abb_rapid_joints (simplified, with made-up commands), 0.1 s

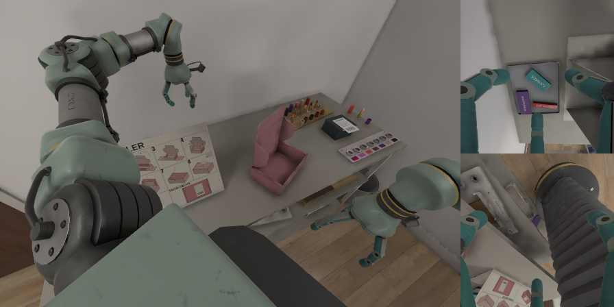R joints 104 24 -119 109 -89 67 50, 408 -56 175, -18 16 -97, -98 -12 16, 135, tips 0 -75 146, 66 38 147, -66 37 147. L joints 125 75 -124 73 -120 110 -126, 433 627 290, 4 4 -100, 8 -100 -4, 77, tips 0 47 147, 40 -24 146, -40 -23 146. Torso joints 434. Base. Head 42 47. Camera 84 56 669, 50 46 -74, 67 -74 0
T_ROB_R: MoveAbsJ [103.7,23.6,-119.3,109.1,-89.3,66.6,49.9], v10, fine, tool0;
T_ROB_R: g_MoveTo 135.1;
T_ROB_R: Set_thumb [0.0,-75.2,146.4];
T_ROB_R: Set_index [65.7,37.7,146.7];
T_ROB_R: Set_middle [-65.8,37.4,146.6];
T_ROB_L: MoveAbsJ [124.7,75.4,-123.5,73.2,-119.9,109.8,-125.6], v10, fine, tool0;
T_ROB_L: g_MoveTo 77.2;
T_ROB_L: Set_thumb [0.0,46.9,146.5];
T_ROB_L: Set_index [40.3,-23.5,146.4];
T_ROB_L: Set_middle [-40.1,-23.0,146.1];
Set_torso [433.9];
Set_base [0.0,0.0,0.0];
Set_head [42.2,47.2];

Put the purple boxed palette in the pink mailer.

T_ROB_R: MoveAbsJ [103.6,23.3,-119.3,108.6,-89.1,66.7,49.6], v20, fine, tool0;
T_ROB_R: g_MoveTo 134.7;
T_ROB_R: Set_index [65.6,37.8,146.8];
T_ROB_R: Set_middle [-65.6,38.0,146.8];
T_ROB_L: MoveAbsJ [123.0,76.8,-123.7,73.3,-119.5,107.4,-126.5], v80, fine, tool0;
T_ROB_L: g_MoveTo 82.9;
T_ROB_L: Set_thumb [0.0,50.9,146.5];
T_ROB_L: Set_index [44.3,-25.5,146.4];
T_ROB_L: Set_middle [-44.1,-26.0,146.1];
Set_base [-0.2,-0.1,0.0];
Set_head [42.0,47.2];
